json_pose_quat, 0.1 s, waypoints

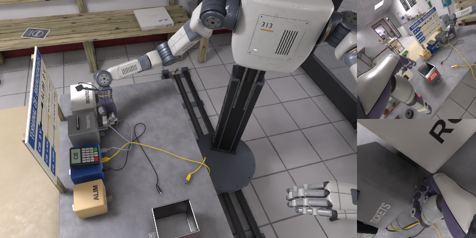R 340 -603 857, 88 36 -30, -28 -11 -95, 0, tips 16 37 107, 19 53 109, 7 45 63, -10 42 56, -22 42 51. L 651 94 1179, -11 -33 -94, -2 94 -33, 96, tips 15 12 123, 21 -106 124, 4 -106 125, -13 -107 122, -28 -104 102. Base. Camera 956 -214 1774, -63 -7 -77, -18 98 6
{"right": {"position": [0.340, -0.603, 0.857], "rotation": [0.489, -0.669, 0.451, -0.331], "gripper": 0.000, "thumb": [0.016, 0.037, 0.107], "index": [0.019, 0.053, 0.109], "middle": [0.007, 0.045, 0.063], "ring": [-0.010, 0.042, 0.056], "little": [-0.022, 0.042, 0.051]}, "left": {"position": [0.651, 0.094, 1.179], "rotation": [0.058, 0.002, -0.984, 0.167], "gripper": 0.096, "thumb": [0.015, 0.012, 0.123], "index": [0.021, -0.106, 0.124], "middle": [0.004, -0.106, 0.125], "ring": [-0.013, -0.107, 0.122], "little": [-0.028, -0.104, 0.102]}, "base": [0.000, 0.000, 0.000]}

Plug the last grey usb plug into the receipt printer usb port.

{"right": {"position": [0.344, -0.612, 0.858], "rotation": [0.488, -0.669, 0.450, -0.333], "gripper": 0.001, "thumb": [0.020, 0.057, 0.094], "index": [0.023, 0.034, 0.094], "little": [-0.021, 0.042, 0.050]}, "left": {"position": [0.652, 0.092, 1.179], "rotation": [0.059, 0.002, -0.984, 0.167]}, "base": [0.000, 0.000, 0.001]}
